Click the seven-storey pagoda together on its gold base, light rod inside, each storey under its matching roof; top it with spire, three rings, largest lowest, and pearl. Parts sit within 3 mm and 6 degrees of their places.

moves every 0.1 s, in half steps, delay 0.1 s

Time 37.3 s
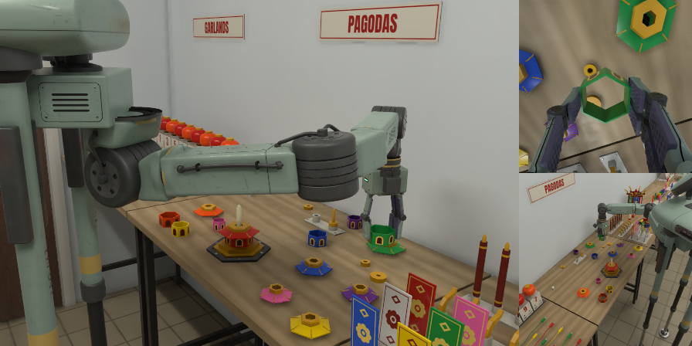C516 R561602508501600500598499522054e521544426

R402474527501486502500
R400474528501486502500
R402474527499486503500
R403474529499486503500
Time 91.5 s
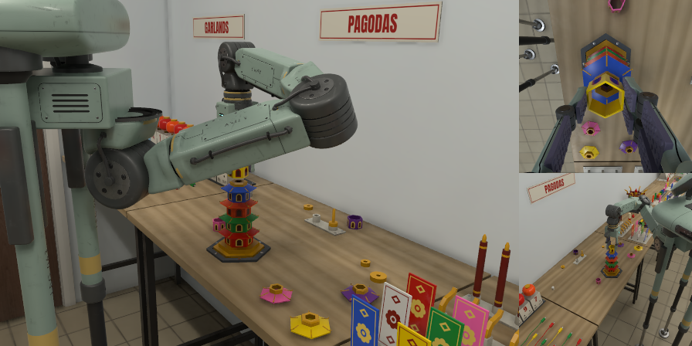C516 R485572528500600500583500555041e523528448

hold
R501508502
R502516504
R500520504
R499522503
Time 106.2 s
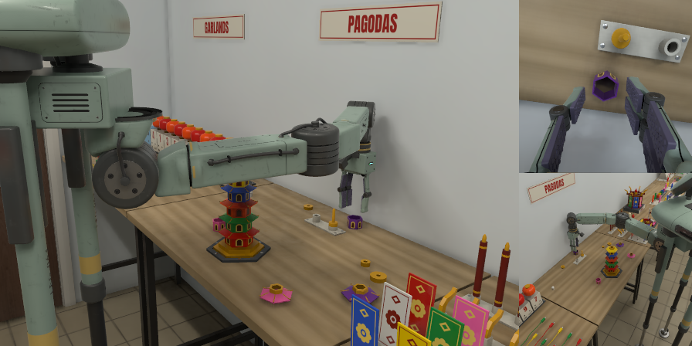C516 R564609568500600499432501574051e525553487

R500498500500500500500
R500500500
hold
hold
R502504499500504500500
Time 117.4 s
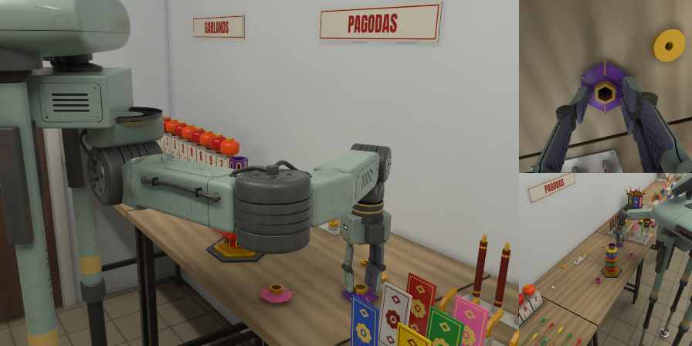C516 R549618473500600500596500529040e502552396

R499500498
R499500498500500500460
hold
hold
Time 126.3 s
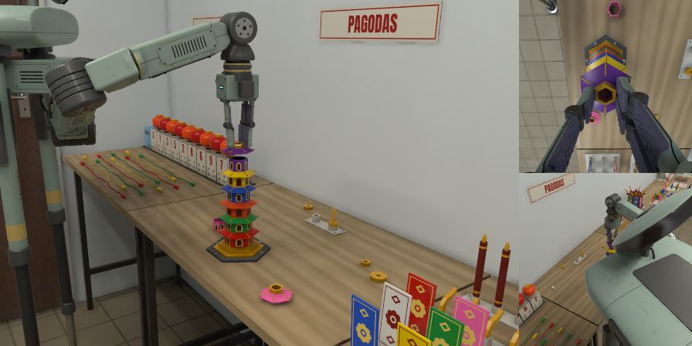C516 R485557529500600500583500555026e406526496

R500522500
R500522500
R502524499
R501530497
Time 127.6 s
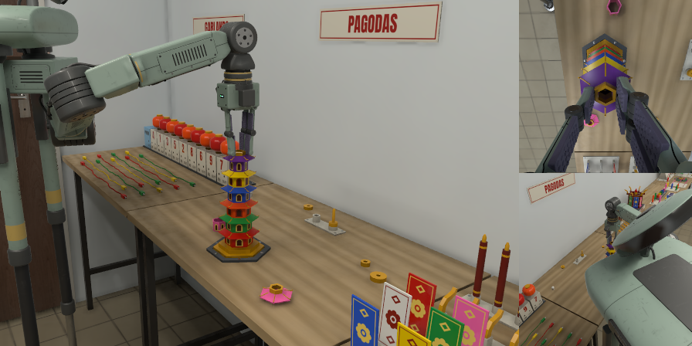C516 R486561529501600500583499556026e406528495

hold
R500500500
hold
R500496500
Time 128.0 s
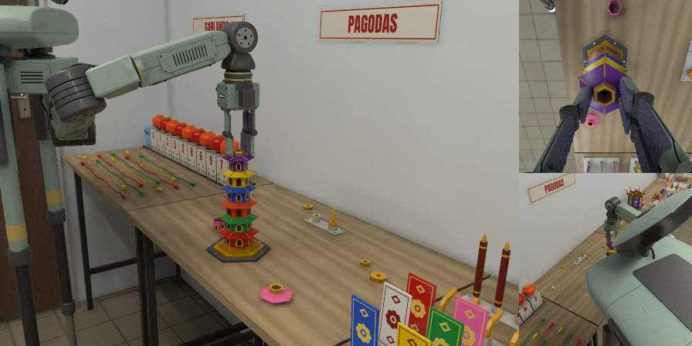C516 R485561529500600500583500556037e406528495

R500488500
R497478504498500501509
R491474518498504501500
R483478538500508500500
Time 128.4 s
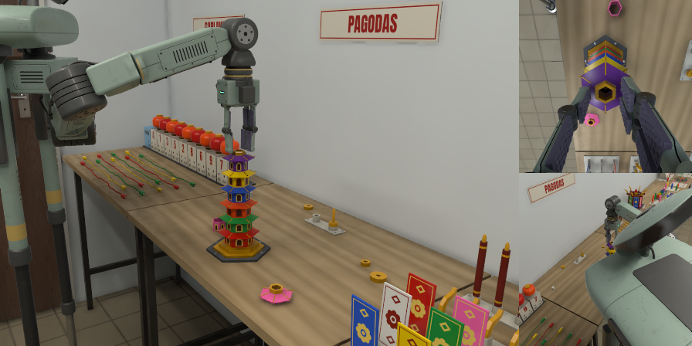C516 R485558529500600500583500555039e407525496

R474500560500512500500
R468526574500516500500
R464548581501518502500
R465560578501518502500
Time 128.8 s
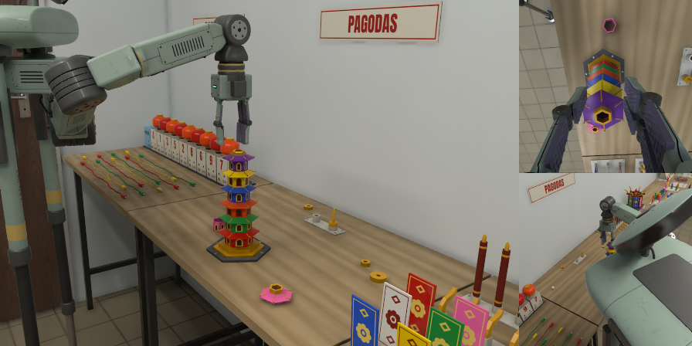C516 R480558541500600499587500548046e406524496

R467568573501518502500
R470574564503518501500e506508499
R478582549502518499500
R484594535500518500500
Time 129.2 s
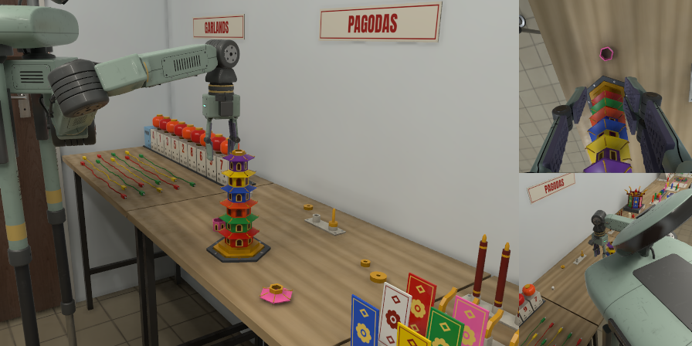C516 R472573557499600499593501536046e407525496

R491600518501518502500
R496600506502518499500
R498592501502516499500
R499584498502514499500
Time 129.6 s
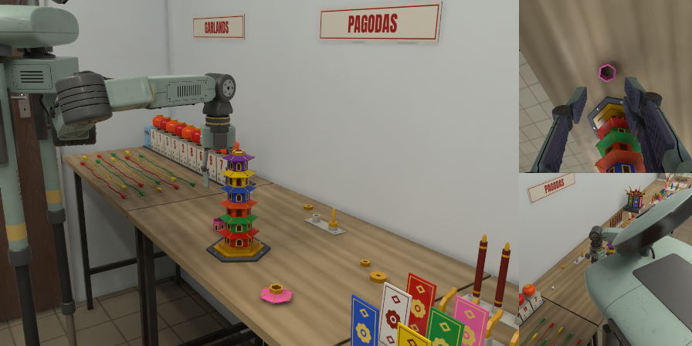C516 R470594561499600499597501523046e410531495

R500560500500510500500
R500534500500506500500
R500514500
R500504500
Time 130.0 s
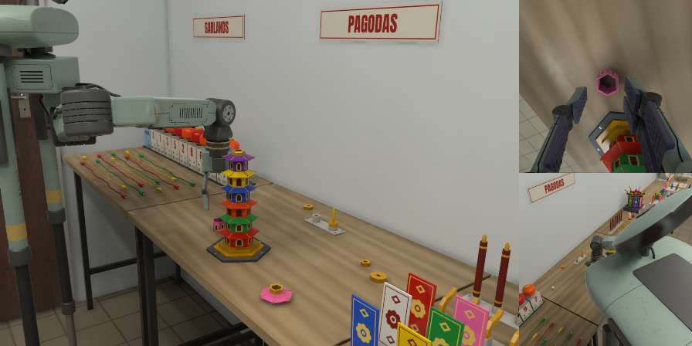C516 R470608561498600500599502514046e411537494

hold
hold
R502512499499500498500
R502526499
R503540501501500497500
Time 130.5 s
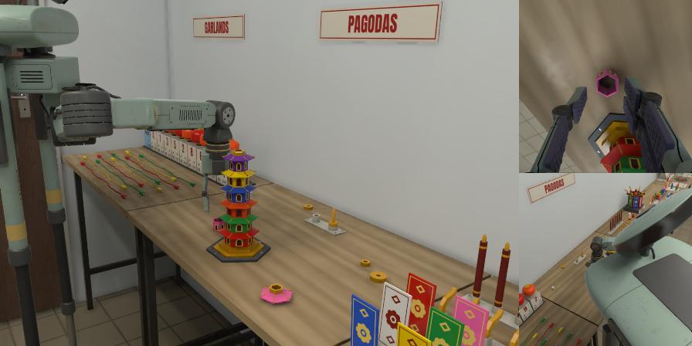C516 R470610561499600500599501514046e412539494

R503546501
R502538499
R500524500
R500510500
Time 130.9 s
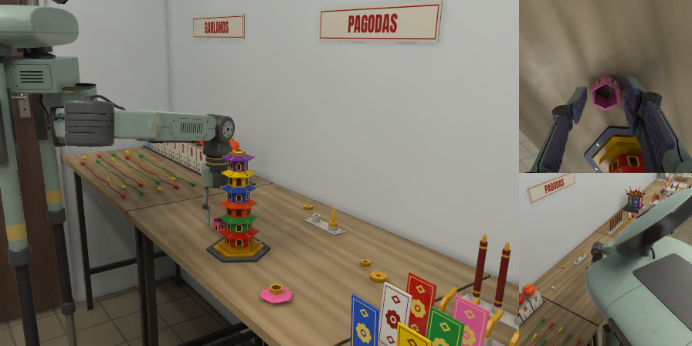C516 R470618561500600500599500514046e412542493

hold
hold
R500500500500500500460
R500500500500500500460
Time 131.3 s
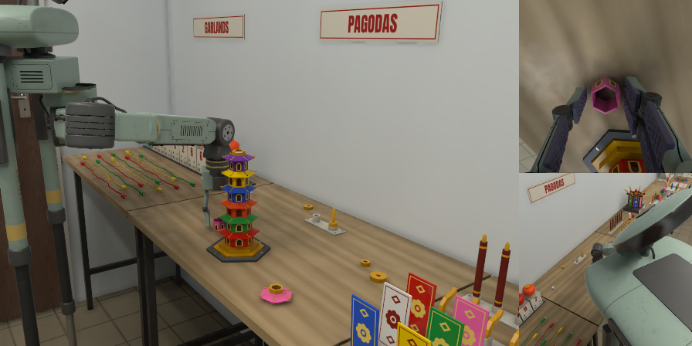C516 R470619561500600500599500514046e412543493

R500500500500500500460
R500500500500500500461
hold
hold
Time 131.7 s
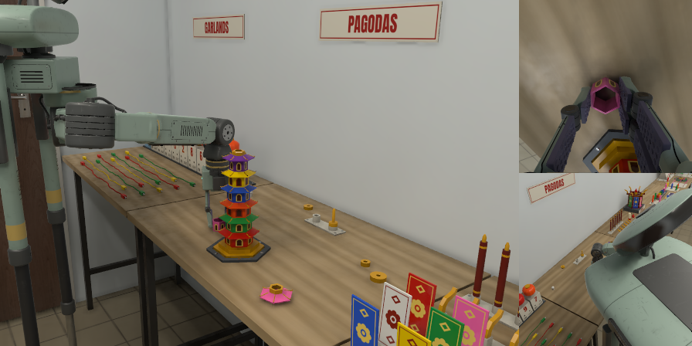C516 R470619561500600500599500514032e412543493

hold
hold
hold
hold
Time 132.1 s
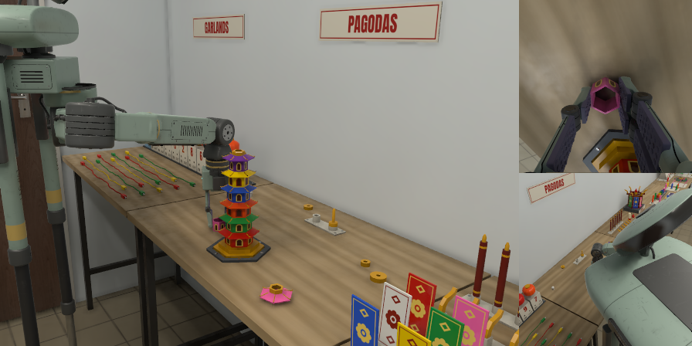C516 R470619561500600500599500514032e412543493

R500486500
R500468500
R500442500500498500500
R500418500500496500500
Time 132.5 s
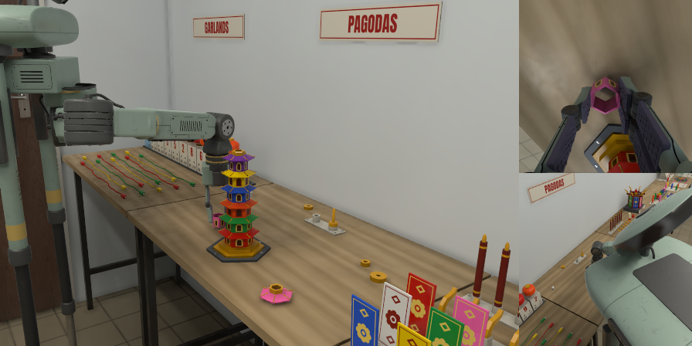C516 R470612561501600500599499515032e411539493

R500402500500490500500
R499394498498486501500
R502390495499484503500
R505390488501482502500
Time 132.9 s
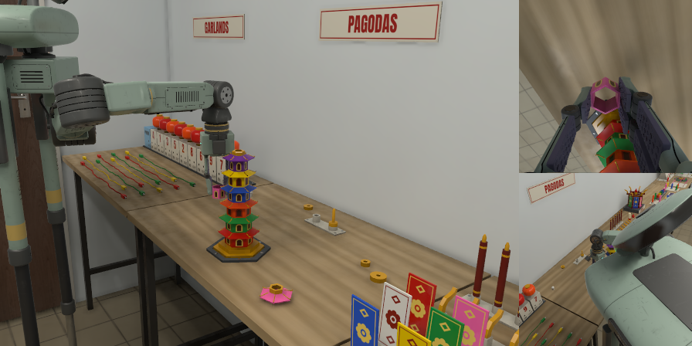C516 R470593561501600500597499522032e409532494

R511394477501480502500
R516396465500480500500
R520400454498482501500
R523408444498484501500
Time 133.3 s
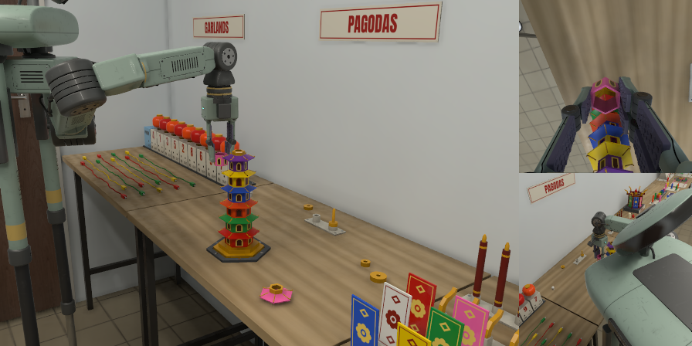C516 R473569555501600500593499536032e406525496

R528420432500482500500
R535436422500480500500
R536464417498482501500
R536486417498484501500
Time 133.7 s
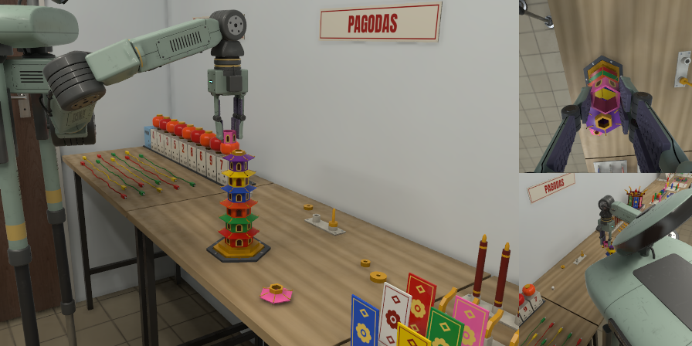C516 R480553540500600501587499549032e406522497

R527500437497488499500
R516504461497492499500
R507504483
hold
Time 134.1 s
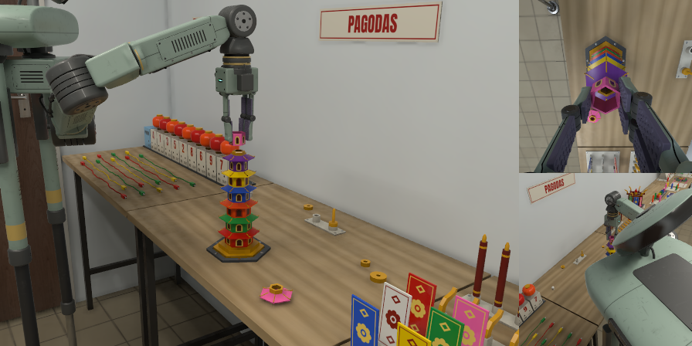C516 R485553529500600500583500555032e407524497

R502502499
hold
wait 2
R501506502
R502514504
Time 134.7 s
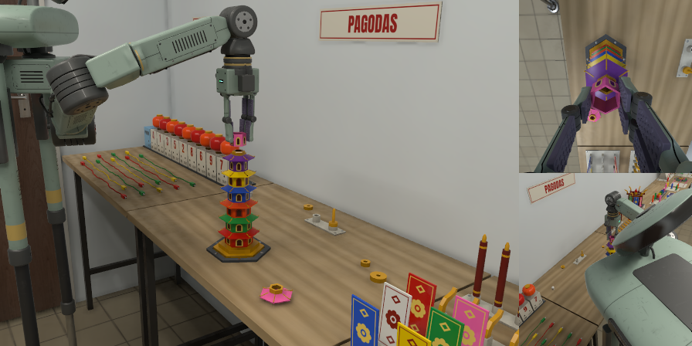C516 R485553528500600500583500555032e407524497

R502518504
R502518499
R499518498
R500520500
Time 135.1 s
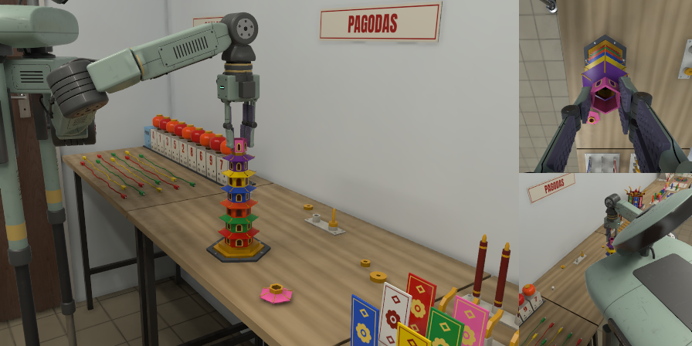C516 R485557529500600500583500555032e407525496

R502522499502500499500
R502522499
R503530496
R503536496
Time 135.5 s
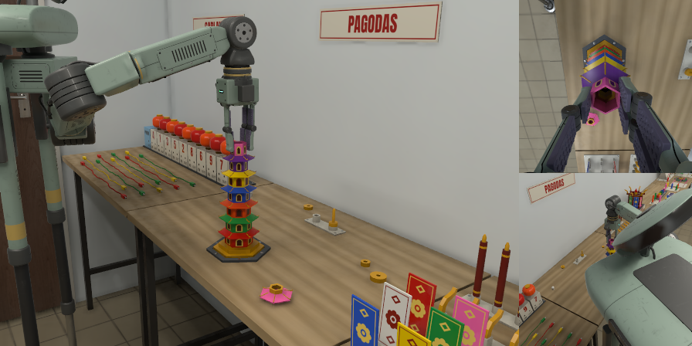C516 R485559529501600500583499555032e407527495

R503538496
R504536498
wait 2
R504522498
R502510499
